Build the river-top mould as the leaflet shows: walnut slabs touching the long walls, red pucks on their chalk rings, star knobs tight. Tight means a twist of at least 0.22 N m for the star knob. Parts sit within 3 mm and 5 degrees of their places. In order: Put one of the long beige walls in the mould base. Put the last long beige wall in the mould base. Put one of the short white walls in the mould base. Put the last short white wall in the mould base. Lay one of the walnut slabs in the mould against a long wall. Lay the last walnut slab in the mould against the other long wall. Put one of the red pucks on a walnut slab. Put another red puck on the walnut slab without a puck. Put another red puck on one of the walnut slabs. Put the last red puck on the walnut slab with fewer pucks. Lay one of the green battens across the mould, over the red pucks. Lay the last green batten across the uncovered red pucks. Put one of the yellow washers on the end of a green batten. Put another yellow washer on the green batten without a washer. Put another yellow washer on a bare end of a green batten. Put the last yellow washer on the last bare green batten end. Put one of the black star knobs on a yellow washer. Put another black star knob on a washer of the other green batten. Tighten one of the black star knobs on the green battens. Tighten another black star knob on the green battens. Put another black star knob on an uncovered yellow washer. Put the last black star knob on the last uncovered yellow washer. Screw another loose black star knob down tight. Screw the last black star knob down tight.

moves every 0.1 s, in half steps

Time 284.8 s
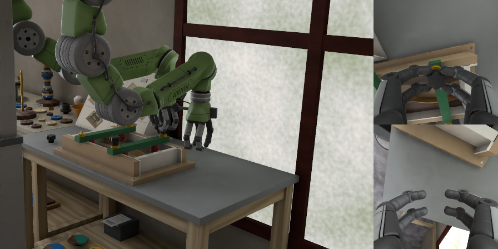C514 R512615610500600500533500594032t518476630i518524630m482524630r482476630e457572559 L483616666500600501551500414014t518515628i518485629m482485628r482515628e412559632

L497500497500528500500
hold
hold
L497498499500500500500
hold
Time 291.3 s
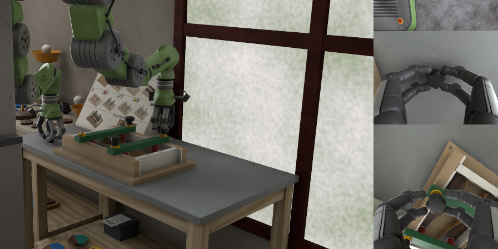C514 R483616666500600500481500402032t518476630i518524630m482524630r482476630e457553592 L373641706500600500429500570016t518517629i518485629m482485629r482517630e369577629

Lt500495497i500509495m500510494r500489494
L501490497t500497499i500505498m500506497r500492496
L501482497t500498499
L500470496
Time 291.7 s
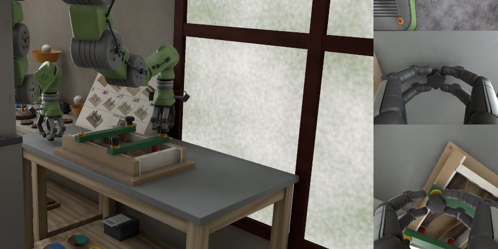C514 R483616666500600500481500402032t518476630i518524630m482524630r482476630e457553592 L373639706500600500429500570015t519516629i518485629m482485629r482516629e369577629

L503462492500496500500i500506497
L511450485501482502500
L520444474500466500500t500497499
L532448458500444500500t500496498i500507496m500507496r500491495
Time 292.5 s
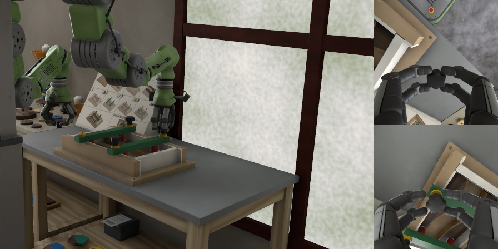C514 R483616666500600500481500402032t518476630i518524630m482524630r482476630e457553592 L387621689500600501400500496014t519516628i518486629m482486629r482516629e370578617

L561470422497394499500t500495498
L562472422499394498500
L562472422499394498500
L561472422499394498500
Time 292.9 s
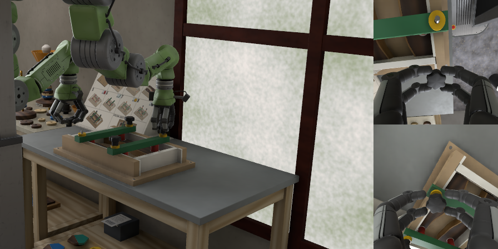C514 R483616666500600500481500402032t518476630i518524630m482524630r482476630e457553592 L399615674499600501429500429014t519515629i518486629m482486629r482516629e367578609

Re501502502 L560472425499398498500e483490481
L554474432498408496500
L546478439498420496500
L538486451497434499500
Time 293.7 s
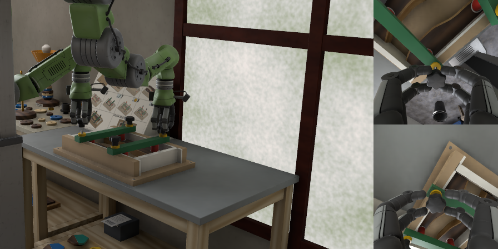C514 R483616666500600500481500402032t518476630i518524630m482524630r482476630e457554592 L413612657500600500505500400014t519515629i518486629m482486629r482516629e362576605

R499498498
hold
hold
L496502500
L496504500498500501500
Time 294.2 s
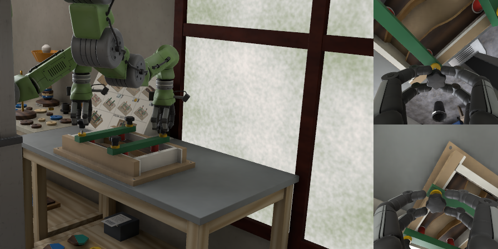C514 R483616666500600500481500402032t518476630i518524630m482524630r482476630e457554592 L413612657500600500505500400014t519515629i518486629m482486629r482516629e362577605

L498510501
L500514500
L499516498
L498514496
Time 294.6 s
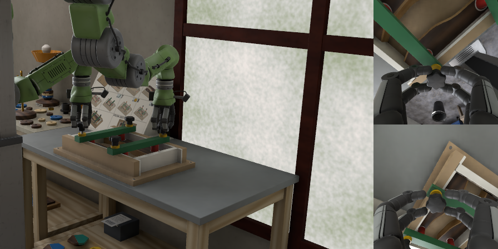C514 R483616666500600500481500402032t518476630i518524630m482524630r482476630e457554592 L413615657500600499505499400014t519515628i518486629m482486629r482516629e362577605

hold
hold
hold
R498498496500504500500t500506500i500495500m500495500r500505500 L497500497502508499500
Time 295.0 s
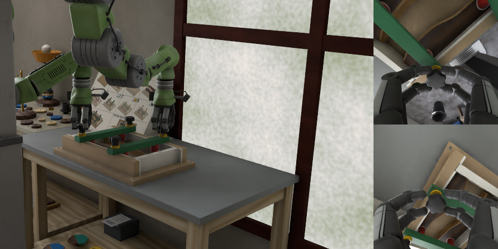C514 R483616666500600500480500402031t518477630i518524630m482524630r482476630e457554592 L413616657500600499505499400014t519515629i518486629m482486628r482515628e362578605

R498498496500506500500t500512500i500489500m500489500r500511500 L497500497500524500500
R499498498500508500500t500512500i500488500m500488500r500512500 L497500497500560500500
R499498498500508500500t500498499i500499499m500499499r500501499 L497500497500594500500
R498500496500512500500t500499497i500497496m500494495r500505495 L497500497500614500500
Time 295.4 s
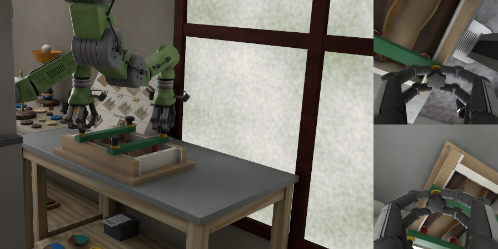C514 R483615665500600500475500403017t518483630i518516630m482518631r482482631e457554592 L413616657500600500458500409014t519515629i518486629m482486628r482515628e362577604

R499500498500522500500t500504495i500491493m500488491r500510492 L497500497500620500500
R499498498502558499500m500489494r500511494 L497500497500618500500
R499496498502594499500t500503499i500496498m500493497r500507497 L497500497500618500500
R499496498500616500500t500503499i500494498m500492497r500508497 L497500497500618500500
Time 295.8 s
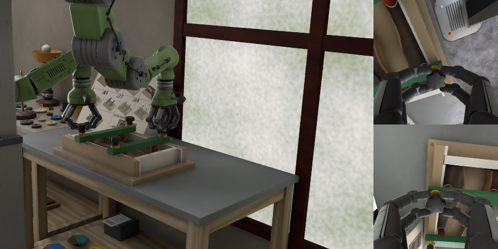C514 R483616665500600500433500426014t518485628i518515628m482516629r482484629e457555592 L413616657500600500405500469014t519515629i518486629m482486628r482515628e361576604

R499496498500620500500t500504498i500493497m500491496r500510495 L497500499500620500500
R499496498500620500500t500505497i500491495m500489494r500512494 L496500500500618500500
R500496500500620500500 L496500500500618500500
R500496500500620500500r500511494 L496500500500618500500
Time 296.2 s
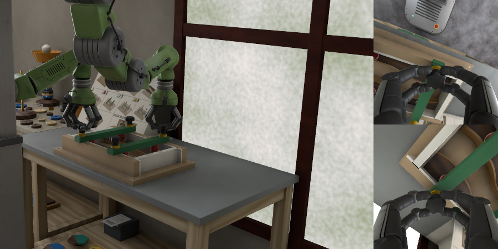C514 R483616665500600500400500501013t518485628i518514629m482516629r482485629e457557593 L413616657500600500413500549014t519515629i518485629m482486628r482515628e361574604

R499496498502620499500 L496500500502618499500
R499496498502620499500 L496500500502618499500
R499496498500620500500 L496500500502618499500
R499496498500620500500 L496500500501620502500
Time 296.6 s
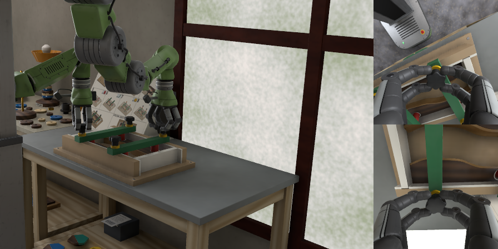C514 R482616665500600500434500575013t518485628i518514628m482516629r482485629e457558592 L413616657500600500477500597014t519515628i518485629m482486628r482515628e360571603

R501496497500620500500i500491496 L496500500501618502500
R501496497502620499500t500504498 L496500500500618500500
R501496497502620499500 L496500500502618499500
R501496497500620500500 L496500500502618499500
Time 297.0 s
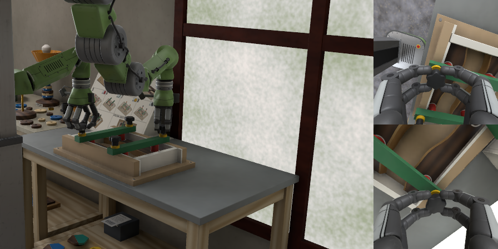C514 R482616665500600500513500599013t518485628i518514629m482516629r482485629e457559592 L413616657500600501556499583014t519515629i518486629m482486628r482515628e360569603

R501496497500614500500 L497500499500618500500
R501496497500588500500 L497500499500618500500
R501496497502558499500 L497500499500620500500
R501496497502528499500 L497500499500618500500
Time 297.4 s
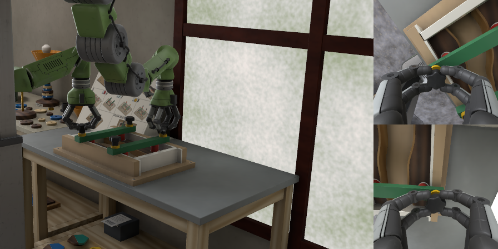C514 R482616666500600500563500577013t518485628i518514629m482515629r482484629e457560593 L413616657500600500599500515014t519515629i518486629m482486628r482515628e359566602

Ri500492496 L497500499500618500500
L497500499500618500500
R501496497500500500500 L497500499500612500500
Rm500490495 L497500499499588498500
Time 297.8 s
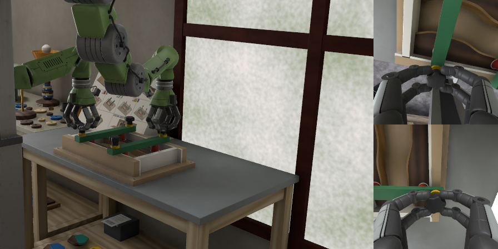C514 R482616666500600500565500576013t518485628i518514629m482515629r482484629e457560593 L413616657500600500580500440014t519515629i518486629m482486628r482515628e359563602

L497500499499558498500
L497500499500528500500
hold
hold
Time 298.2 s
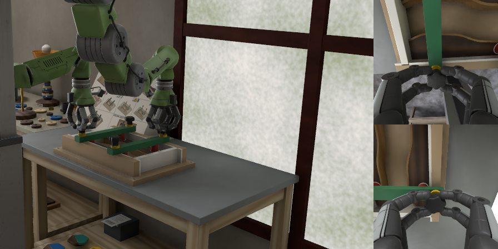C514 R482616666500600500565500576013t518485628i518514629m482515629r482484629e457560593 L413616657500600500568499427014t519515629i518486629m482486628r482515628e359562602

L499498498
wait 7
Li501510495m501508496r501490495
R501496497500496500500t500502499i500496498m500495498r500505497 L499500498500498500500t500498499i500505498m500504498r500495498
R501496497500492500500t500499500i500499500m500499500r500501500 L499500498500494500500t500501500i500501500m500501500r500499500
R501496497500492500500i500501500m500501500r500499500 L497500499500492500500i500499500m500499500r500501500
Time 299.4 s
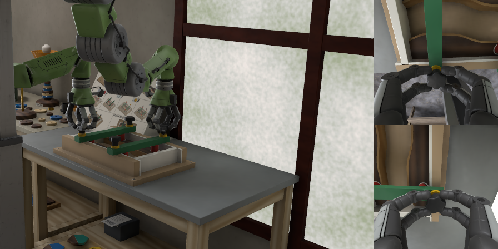C514 R483616666500600500563500577014t518484629i518515629m482516629r482483629e457560593 L413616657500600500569499428015t519516629i518486629m482486628r482516629e359562602

R501498497500490500500t500498500i500502500m500502500r500499500 L499500498500492500500t500501500i500498500m500498500r500501500
R500498496500484500500m500502499r500499499 L499500498500486500500t500502500i500498500m500498500r500501500
R498498496500470500500t500497500i500503499m500503499r500498499 L499500498500472500500t500503500i500497500m500497500r500503500
R499498498500436500500t500496500i500504499m500504499r500497499 L499500498500438500500t500504500i500496500m500496500r500504500
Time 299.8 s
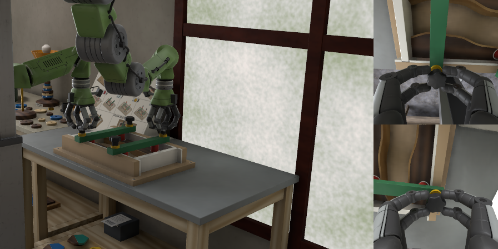C514 R483616666500600500554500584020t518482629i518517629m482518629r482481629e457560593 L413616657500600499577499436020t519519629i518483629m482484629r482518629e359562602

R499500498500400500500m500502500r500498500 L499500498500404500500m500497500
R500500496500380500500i500502501m500501501 L499500498500388500500i500499500m500499500
R498500496500376500500t500499501i500502501m500501501r500499501 L499500498500384500500t500499500r500500499
R499498498500376500500i500502501m500501501 L501498497500382500500t500499500r500499500
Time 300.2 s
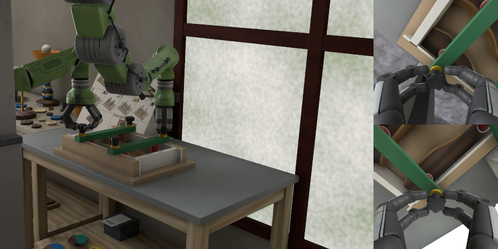C514 R483616665500600500480500598026t518478629i518520629m482521629r482479629e457559592 L413617657501600500600499503025t519522629i518480629m482481629r482521628e359565602

R499498498498376501500t500500501i500501501m500501501r500499501 L501498497500382500500
R499498498498376501500t500500501 L499498498501384502500m500499500
R499500498500376500500 L499498498500384500500i500499500
R499498498500376500500i500500501 L499498498500382500500r500499500
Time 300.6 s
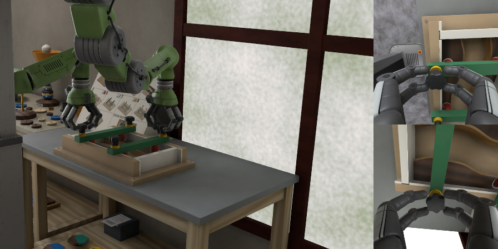C514 R483616666500600500412500547028t519478630i518522630m482521630r482479630e457558593 L413616657500600501565499576025t519521629i518481629m482480629r482521629e360568602

R501498497500376500500 L499500498500382500500
R499498498500376500500 L501500497500384500500
R499500498500376500500 L501500497500384500500
R499498498500376500500 L499498498500382500500m500501500
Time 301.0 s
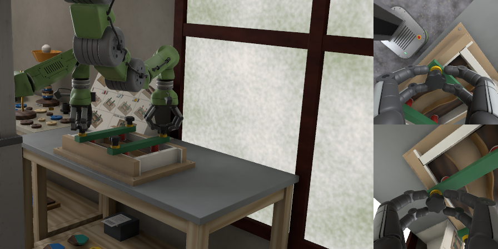C514 R483616666500600500407500462028t519478631i518522631m482521630r482478630e457556593 L413616657500600501487499599025t519521629i518480629m482480629r482520628e360571603

R499498498500376500500 L499498498500382500500
R498498496500376500500 L499500498500384500500
R498498496500376500500 L499500498500384500500
R499498498500376500500 L499498498500384500500
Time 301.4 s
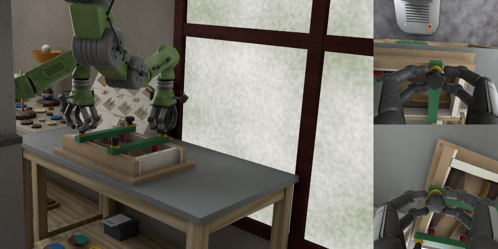C514 R482616665500600500470500405028t519478631i518522631m482521630r482478630e457555593 L413616657500600501418499558025t519521629i518480629m482480629r482520628e361573603

R499498498502376499500 L499498498500382500500
R499500498502376499500 L499500498499382498500
R499500498500376500500 L499500498499384498500
R501498497500376500500 L499500498500384500500
